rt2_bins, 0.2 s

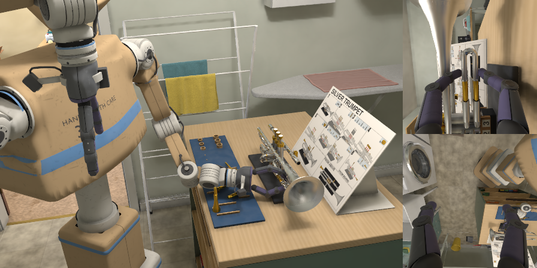R 297 -260 480, 0 0 -100, -57 82 0, 126, tips 0 -74 146, 0 74 147. L 484 333 75, 97 25 -4, -3 -3 -100, 29, tips 0 23 146, 0 -22 146. Base. Camera 728 -716 784, -40 80 -44, 91 42 -6

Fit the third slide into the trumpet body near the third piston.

0 128 128 128 128 128 128 0 128 128 128 128 128 128 126 131 128 128 128 128 227 128 128 128 128 128 128 128 128 128
